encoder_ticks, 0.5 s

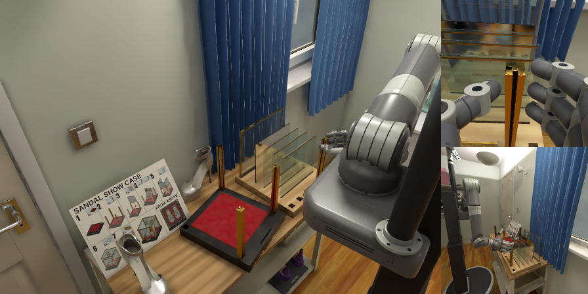R joints 88 69 1 109 75 83 -112, 342 -460 970, 94 -11 -32, -12 -99 0, 31, tips 0 -29 176, 30 27 178, 0 26 178, -30 26 178. Torso joints 963. Base. Camera -90 733 1814, 54 -61 -57, -77 -64 -4
3053,2834,2061,3288,2896,2993,771,31,0,-29,176,30,27,178,0,26,178,-30,26,178,963,0,0,2048

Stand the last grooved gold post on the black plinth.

3043,2843,2065,3280,2912,2985,771,18,0,-21,176,30,20,178,0,19,178,-30,18,178,963,0,0,2048
